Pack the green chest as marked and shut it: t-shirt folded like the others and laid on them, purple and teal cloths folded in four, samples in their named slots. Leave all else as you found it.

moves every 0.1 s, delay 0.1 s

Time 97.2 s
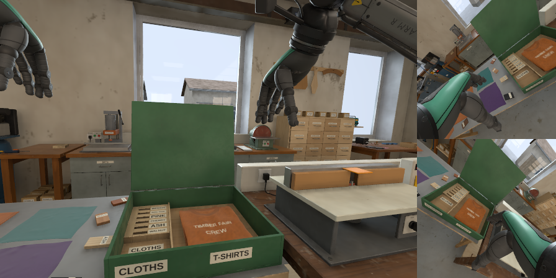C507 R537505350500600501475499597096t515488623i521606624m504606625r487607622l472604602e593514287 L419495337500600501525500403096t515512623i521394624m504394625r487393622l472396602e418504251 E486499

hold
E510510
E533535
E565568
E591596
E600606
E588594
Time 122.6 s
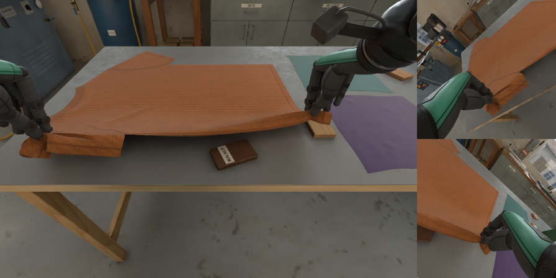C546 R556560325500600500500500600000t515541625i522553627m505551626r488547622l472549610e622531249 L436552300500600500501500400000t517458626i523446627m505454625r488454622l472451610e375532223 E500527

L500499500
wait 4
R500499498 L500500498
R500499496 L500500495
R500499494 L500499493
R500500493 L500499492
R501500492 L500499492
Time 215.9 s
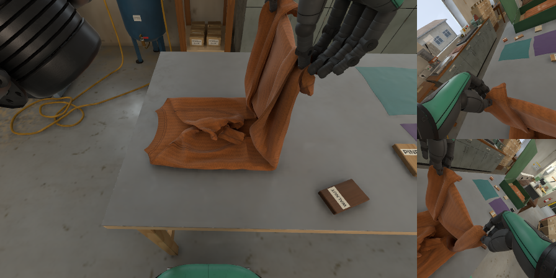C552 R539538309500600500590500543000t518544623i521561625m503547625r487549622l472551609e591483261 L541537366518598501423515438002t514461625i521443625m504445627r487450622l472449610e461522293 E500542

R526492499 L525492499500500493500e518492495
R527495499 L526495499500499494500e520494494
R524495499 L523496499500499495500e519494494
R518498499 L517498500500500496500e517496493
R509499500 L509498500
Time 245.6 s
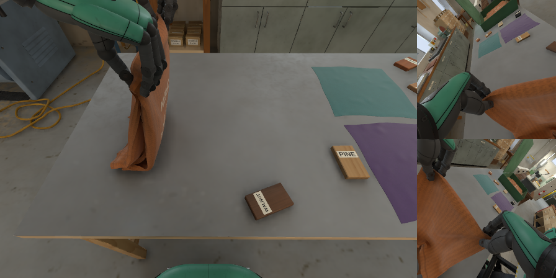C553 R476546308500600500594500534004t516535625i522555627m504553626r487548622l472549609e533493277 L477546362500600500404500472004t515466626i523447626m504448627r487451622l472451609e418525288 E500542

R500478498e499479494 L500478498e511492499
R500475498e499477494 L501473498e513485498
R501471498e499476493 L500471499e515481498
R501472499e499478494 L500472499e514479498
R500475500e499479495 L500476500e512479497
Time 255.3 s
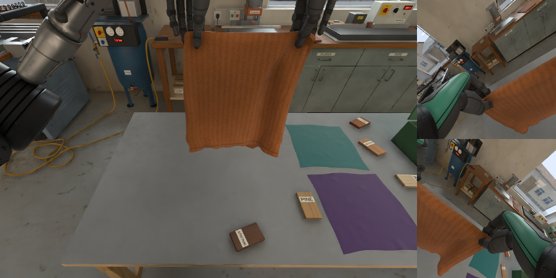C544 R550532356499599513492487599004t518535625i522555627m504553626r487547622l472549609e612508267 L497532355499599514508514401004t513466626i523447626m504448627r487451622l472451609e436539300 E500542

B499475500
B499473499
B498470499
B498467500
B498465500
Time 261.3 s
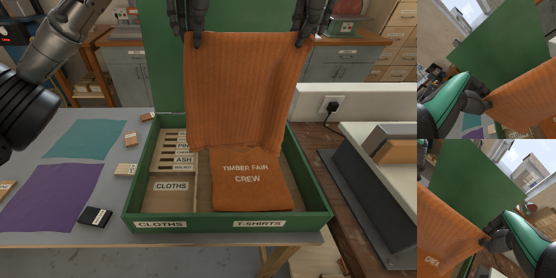C543 R550532356499599513492486599004t518535625i522555627m504553626r487547622l472549609e612508267 L497532355499599514508514401004t513466626i523447626m504448627r487451622l472451609e435539300 E500542

hold
hold
hold
hold
hold
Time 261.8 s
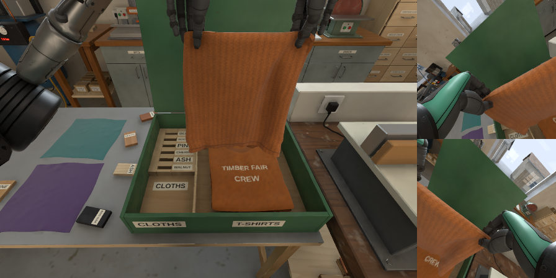C544 R550532356499599513492487599004t518535625i522555627m504553626r487547622l472549609e612508267 L497532355499599514508514401004t513466626i523447626m504448627r487451622l472451609e436539300 E500542

hold
E495501
E479501
E462500
E456500
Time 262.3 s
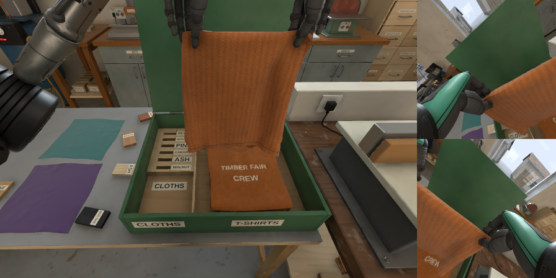C544 R548532357499599513491487599004t518535625i522555627m504553626r487547622l472549609e611508269 L495532355499599514510514401004t513466626i523447626m504448627r487451622l472451609e434539299 E499542

hold
hold
hold
hold
hold
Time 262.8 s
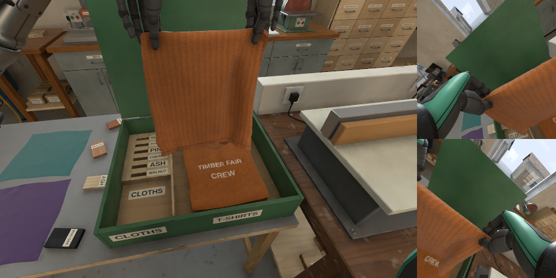C544 R528532362497599513476487596004t518535625i522555627m504553626r487547622l472549609e604508284 L475532353497599513525514404004t513466626i523447626m504448627r487451622l472451609e424539287 E490542

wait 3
B504497492
B512493477
B520487461
B523486456
B519487464
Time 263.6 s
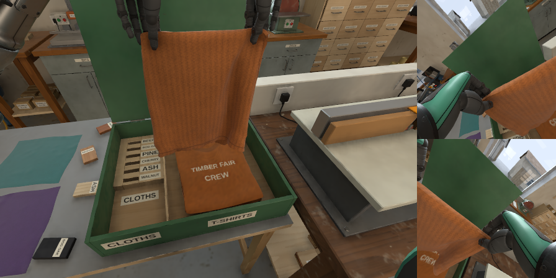C543 R528532363497599514476486596004t518535625i522555627m504553626r487547622l472549609e604508287 L475532353497599514525514404004t513466626i523447626m504448627r487451622l472451609e425539289 E490542

Lt504471489 B510494481
hold
hold
hold
hold
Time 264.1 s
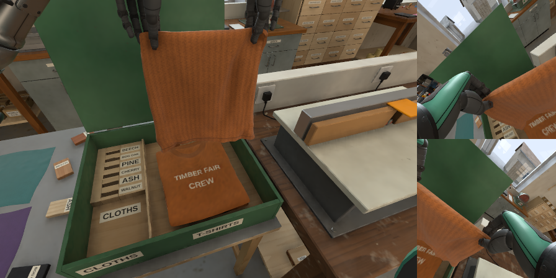C544 R528532362496599513476487596004t518535625i522555627m504553626r487547622l472549609e603508284 L475532353496599513525514404004t513466626i523447626m504448627r487451622l472451609e424539287 E490542

hold
hold
hold
hold
hold
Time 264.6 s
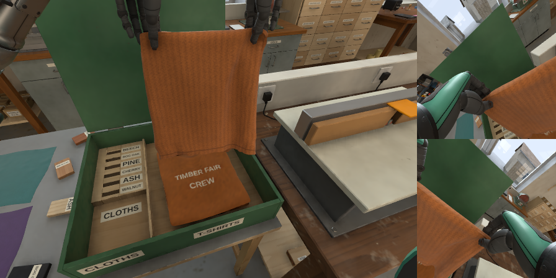C544 R527533362497599513476487596004t518535625i522555627m504553626r487547622l472549609e603508284 L475533352496599513525513404004t513466626i523447626m504448627r487451622l472451609e423539286 E490542

hold
hold
hold
hold
hold
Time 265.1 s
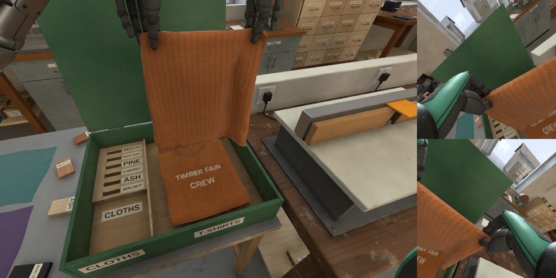C544 R527532362497599513476487596004t518535625i522555627m504553626r487547622l472549609e603508285 L475532353497599513525514404004t513466626i523447626m504448627r487451622l472451609e424539287 E490542

hold
hold
hold
hold
hold
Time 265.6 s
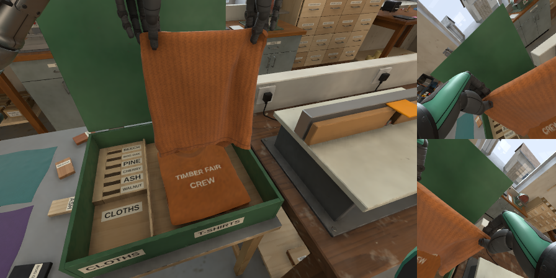C544 R527532362497599513476487596004t518535625i522555627m504553626r487547622l472549609e604508285 L475532353497599513525514404004t513466626i523447626m504448627r487451622l472451609e424539287 E490542

hold
hold
hold
hold
hold
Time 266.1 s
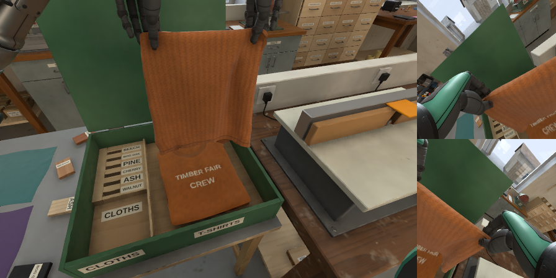C544 R527532362497599513476487596004t518535625i522555627m504553626r487547622l472549609e603508285 L475532353496599513525514404004t513466626i523447626m504448627r487451622l472451609e424539287 E490542

hold
hold
hold
hold
hold
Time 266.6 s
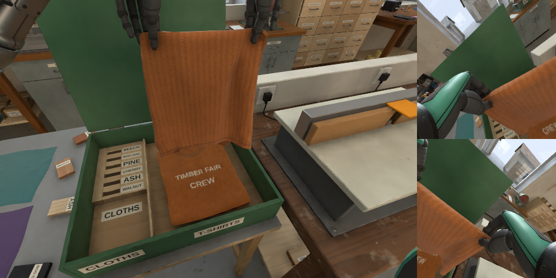C544 R527532362497599513476487596004t518535625i522555627m504553626r487547622l472549609e603508285 L475532353496599513525514404004t513466626i523447626m504448627r487451622l472451609e424539287 E490542

hold
hold
hold
hold
hold
hold
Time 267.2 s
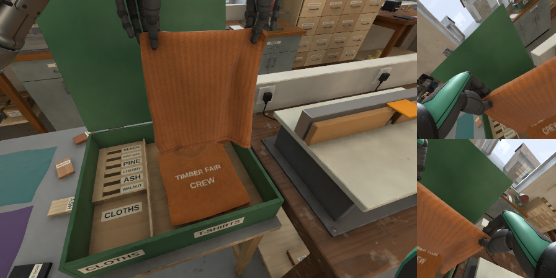C544 R527532362497599513476487596004t518535625i522555627m504553626r487547622l472549609e603508285 L475532353496599513525514404004t513466626i523447626m504448627r487451622l472451609e424539287 E490542

hold
hold
hold
R499500502 L499500502
R497500504 L497500504
R495500507501499500500 L495500506501500500500
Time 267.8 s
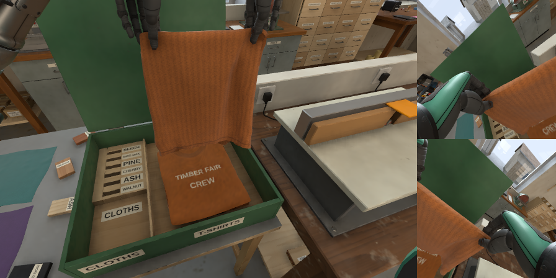C544 R527532363497599513476487596004t518535625i522555627m504553626r487547622l472549609e603508285 L475532353496599513525514404004t513466626i523447626m504448627r487451622l472451609e424539287 E490542

R494499509 L494500508
R493499512502499501500 L493500510502499501500
R492500514502499501500 L492500511502499501500
R491501515502499501500 L491500513502499501500
R490501517502499501500 L490501515502499500500
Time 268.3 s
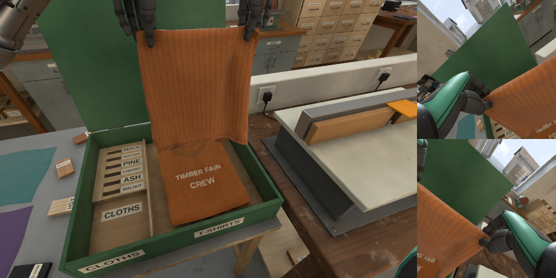C544 R524533369496599515474484595004t518535625i522555627m504553626r487547622l472549609e600508288 L472533358496599516525516405004t513466626i523447626m504448627r487451622l472451609e423539287 E490542

R489501519503498501500 L489502516503499501500
R489503520503498501500 L488503517503499501500
R489503520503498501500 L488504518503499501500
R489503519503498501500 L488504517503499501500
R489503519504498501500 L489504516503499501500
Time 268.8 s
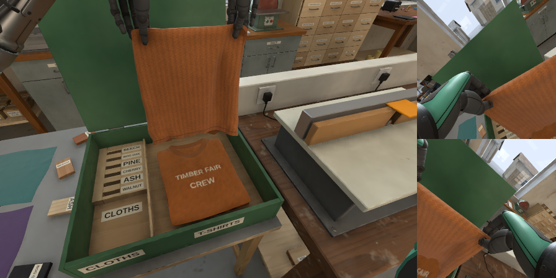C544 R518534378494598519471480594004t518535625i522555627m504553626r487547622l472549609e594508292 L466534367494598520527520406004t513466626i523447626m504448627r487451622l472451609e422539287 E490542

R490504518 L489504516504499501500
R490504518503499501500 L490505516
R491504518503498501500 L491506516503499501500
R491504518504498501500 L492505515503499501500
R492505517503498501500 L492505515504499501500
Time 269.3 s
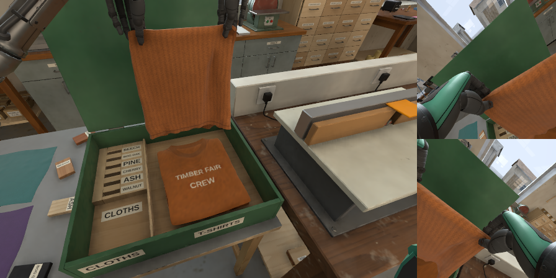C544 R513536388492597523469475592004t518535625i522555627m504553626r487547622l472549609e588510297 L461537375492597524528526407004t513466626i523447626m504448627r487451622l472451609e422541287 E490542

R493505516503499501500e489502506 L493506514
R493505516503498501500e489502506 L493506514503499501500
R493506516504498501500 L494506513503499501500
R494507515 L495507513503499501500
R495507515503499501500 L495509513503500500500
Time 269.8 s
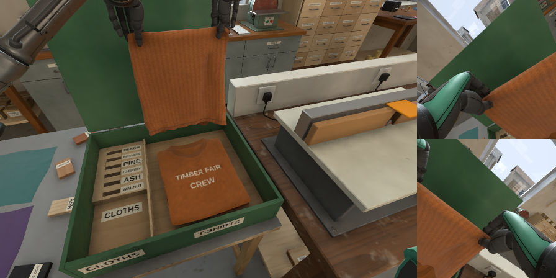C544 R509539397490596528467470589004t518535625i522555627m504553626r487547622l472549609e582512300 L458540383490595529529530409004t513466626i523447626m504448627r487451622l472451609e423542287 E490542

R495507515503499501500 L495509513503500500500
R496509515503500501500 L495510513
R495511513 L496511512502500501500
R495513513502500501500 L496513512502500501500
R495514513503500501500 L496515512503500501500
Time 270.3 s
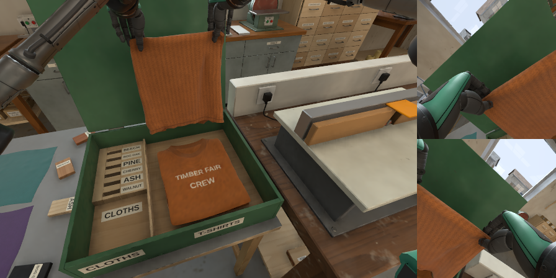C544 R507544404488594531466467588004t518535625i523555627m504553626r487547622l472549609e577515303 L455545390490594532529534410004t513466626i523447626m504448628r487451622l472451609e424544287 E490542

R496516513 L496516511
R496517512502500501500 L496517511502500501500e499504499
R496518512502500501500 L496517510502500501500
R497519511503500501500 L496518510502500501500
R497519510 L497518509502500500500
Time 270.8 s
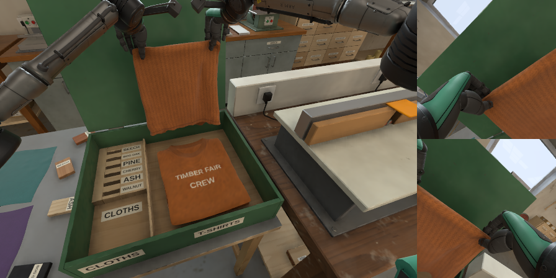C544 R504553411487593534467464587004t518536625i523555627m504553626r487547622l472549609e572520306 L453554396488593535528537412004t513466626i523447626m504448628r487451622l472451609e424546287 E490542

R497519509502500500500 L497517508502500500500
R498516508502500501500 L497516507502500500500
R497515507502500501500 L498514506502500501500
R498512505 L499512504
R498511504501500500500 L499510503
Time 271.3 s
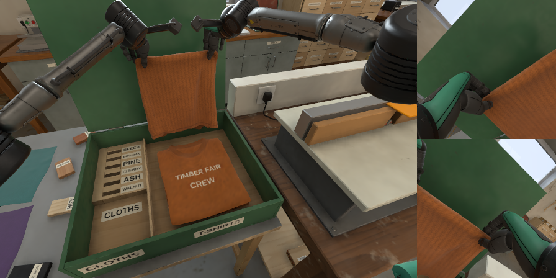C544 R503562415486592537467461586003t518536625i523555627m504553626r487547622l472549609e569525308 L452562400488592538528540413004t513466626i523447626m504448628r487451622l472451609e425550287 E490542

R500508503 L499507502501500500500
R500506502501500500500 L499505502
R500503501
hold
hold
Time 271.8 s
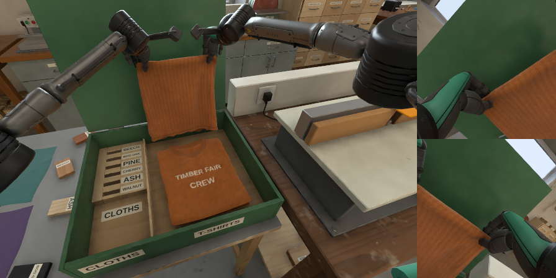C544 R503565417486592538467460585003t518536625i523555627m504553626r487547622l472549609e567528309 L451565401488591539528541413004t513466626i523447626m504448628r487451622l472451609e426552287 E490542

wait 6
R500498500
hold
R500498500e501500500 L500498499e499502501
R500498500501500500500e502504500 Le499505502
R500499499e503508501 Le498509503
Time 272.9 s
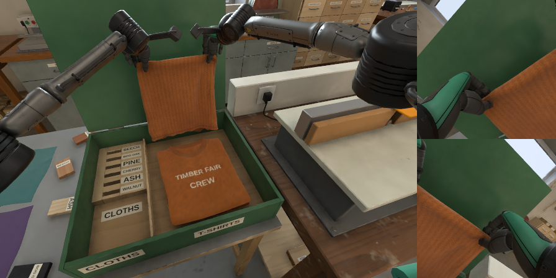C544 R503564417486591538467460585003t518536625i523555627m504553626r487547622l472549609e567527309 L451564401488591539528541413004t513466626i523447626m504448628r487451622l472451609e426551287 E490542

Re503510501 L500497500e499510504
Re502511501 Le499512505
R500497500e502512501 Le499513505
Re502513502 Le499513506
Re502513502 Le499512506
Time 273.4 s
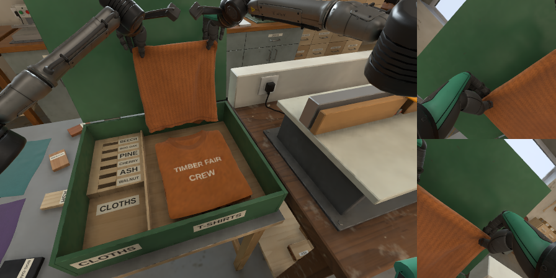C545 R503555414486591538467459585003t518536625i523555627m504553626r487547622l472549609e568522307 L452555398488591539528540413004t513466626i523447626m504448628r487451622l472451609e426547286 E490542

Re502513502 L500498500e499512506
R500499499e502512502 L500499500e500511505
Re501510502 Le500510504
R500499500e501507501 L500498500e500506503
Re500506501 L500501499e499505502
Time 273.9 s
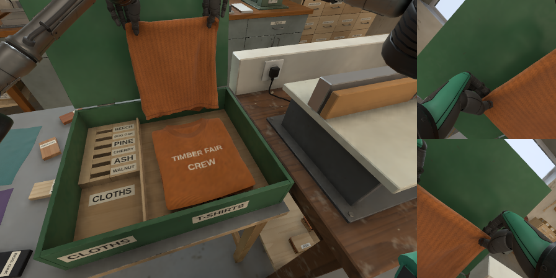C547 R504543411486591539467459585003t518536625i523555627m504553626r487547622l472549609e570518304 L453544395488591539528541413004t513466626i523447626m504448628r487451622l472451609e426542286 E490542

Le499503500
L500500499
hold
hold
hold
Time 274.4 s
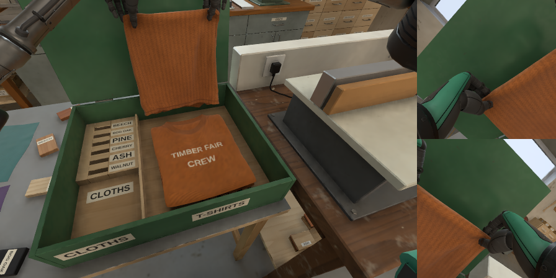C547 R504541410486591539467459585003t518536625i523555627m504553626r487547622l472549609e570516304 L453541394488591539528541413004t513466626i523447626m504448628r487451622l472451609e426541286 E490542

hold
hold
R501502499 L500502500
R501504499499500500500 L500504499
R501506499 L500506499
R500507500 L500507499
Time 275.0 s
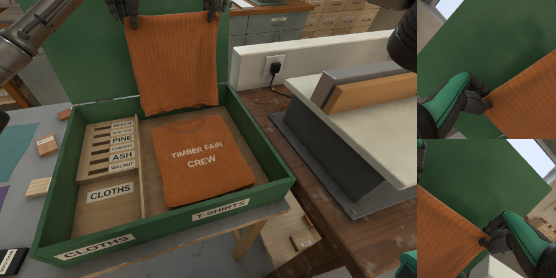C547 R504542410486592538467460586003t518536625i523555627m504553626r487547622l472549609e570517304 L453542394488591539528541413004t513466626i523447626m504448628r487451622l472451609e426541286 E490542

R501509499 L500509499499500500500
R501510498499500500500 L501510499
R502511497 L501511498
R502512497498500500500 L501512497499500499500
R502513497 L501513496
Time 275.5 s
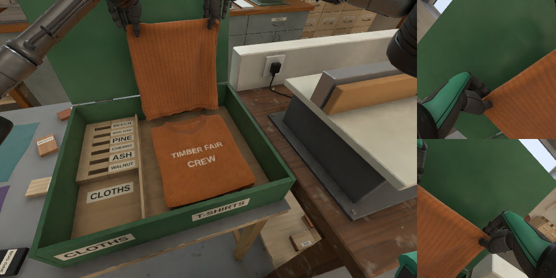C547 R504547409486592537467461586003t518536625i523555627m504553626r487547622l472549609e571518304 L453547394488592538528540412004t513466626i523447626m504448628r487451622l472451609e425544285 E490542

R502512496498500499500 L502512496499499500500
R503512494 L502511495498499500500
R503510492498500499500 L503510493
R504510489 L504509489498500499500
R505509486498500499500 L505510485498500499500
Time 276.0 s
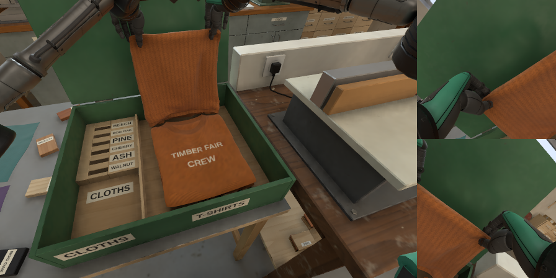C547 R506553407487593534467464587004t518536625i523555627m504553626r487547622l472549609e574520304 L454553391488593535529537412004t513466626i523447626m504448628r487451622l472451609e424547284 E490542

R506509482498500499500 L505509482498500499500
R507508480497500499500 L506508480498500499500
R507508478 L507507479497500499500
R507508478497500500500 L507508478e490505495
R507508479497500499500 L507508479497500500500
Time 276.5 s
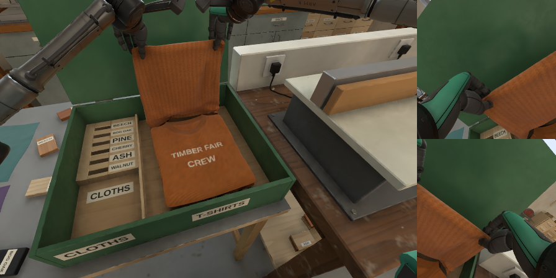C547 R509558398488594531467467588004t518536625i523555627m504553626r487547622l472549609e582519301 L457558382490594532529533410004t513466626i523447626m504448628r487451622l472451609e420552282 E490542

R507509480497500499500 L506509480497500500500
R506509481498500499500 L506509482497500499500
R506509482497500499500 L506509482497500499500
R506509482 L506509482497500499500
R506509482497500499500 L506509482498500499500
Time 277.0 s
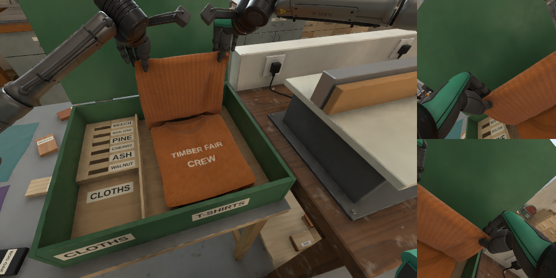C547 R512563388490596527466472590004t518535625i523555627m504553626r487547622l472549609e590519298 L461563372491596527529529409004t513466626i523447626m504448628r487451622l472451609e417555279 E490542

R506510481e511497493 L506510482498500499500
R506510482498500499500e510499494 L506511482498500499500
R506511483498500499500e510500494 L505511483498500500500
R505512483e510504495 L505512483498500500500
R505512483 L506512484
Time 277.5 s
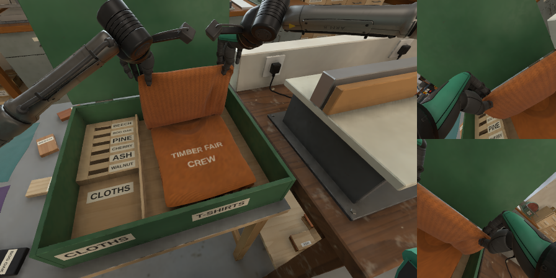C547 R515568379491597524466475591004t518535625i523555627m504553626r487547622l472549609e595520295 L464569364492597525530526408004t513466626i523447626m504448628r487451622l472451609e414559277 E490542

R505513483498499500500 L506513484499500499500
R506513484 L505513484
R505513484498500499500 L505513484498500500500
R505514484 L505513484498500500500
R505513484 L505513484
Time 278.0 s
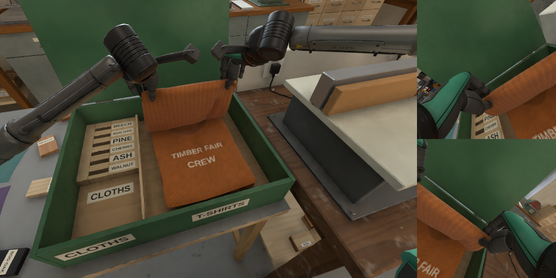C547 R517575371492597521466477591004t518535625i522555627m504553626r487547622l472549609e601522292 L466576356492597523530524408004t513466626i523447626m504448627r487451622l472451609e412564274 E490542

R506514484499500500500 L505514484499500499500
R505513484498500500500 L505514484
R505514484 L505514485498500500500
R505514484498500499500 L505513485498500500500e497505496
R506514485 L505514485e497505496
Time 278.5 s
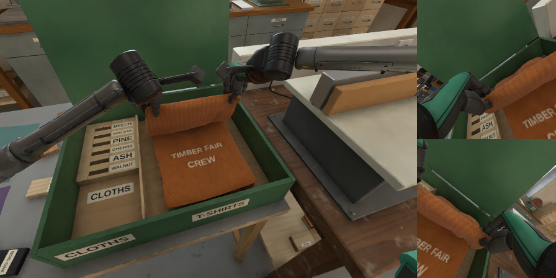C547 R520582363492598520466479592004t518535625i522555627m504553626r487547622l472549609e605525289 L469583348493598521530522407004t513466626i523447626m504448627r487451622l472451609e411568271 E490542

R505514485 L505514485499500499500e497506495
R505514485499499500500 L505514485498500499500
R504514485498499499500 L505514485
R505515485498500499500 L505515485498500500500
R505515485498500499500 L505515486
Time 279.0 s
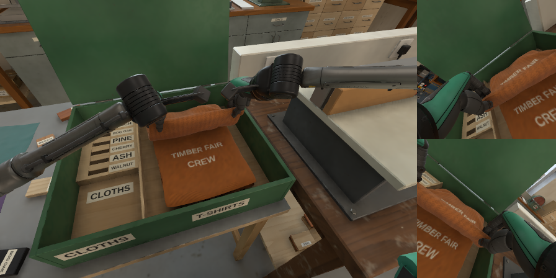C547 R522589356493598517465481592004t518535625i522555627m504553626r487547622l472549609e609528286 L471590341494598519530520407004t513466626i523447626m504448627r487451622l472451609e410571268 E490542

R505515485498500500500 L505515486498500500500
R505515486e505503495 L505515486
R504515485498500500500 L505516486498500499500
R504514486 L505515486
R505515485498500499500 L504515485498500499500
